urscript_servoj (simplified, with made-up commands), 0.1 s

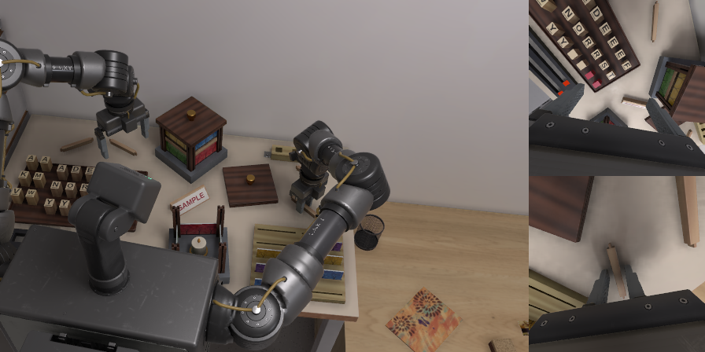R joints 103 32 -126 78 -64 17 -98, 605 -343 -1, 0 0 -100, 81 -58 0, 28. L joints 133 12 -130 96 -57 39 -138, 540 150 201, 0 0 -100, 78 -62 0, 110. Torso joints 720. Base. Camera -410 -260 1266, 65 3 -76, 15 -98 10
right: servoj([1.8055, 0.5512, -2.2018, 1.3539, -1.1106, 0.3000, -1.7120])
right: rq_move(191)
left: servoj([2.3155, 0.2147, -2.2613, 1.6752, -0.9951, 0.6729, -2.4143])
left: rq_move(0)
set_torso([0.720])
set_base([0.000, 0.000, 0.0000])

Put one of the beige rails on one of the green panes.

right: servoj([1.8065, 0.5523, -2.2018, 1.3553, -1.1115, 0.3003, -1.7120])
right: rq_move(255)
set_base([0.000, 0.000, -0.0001])
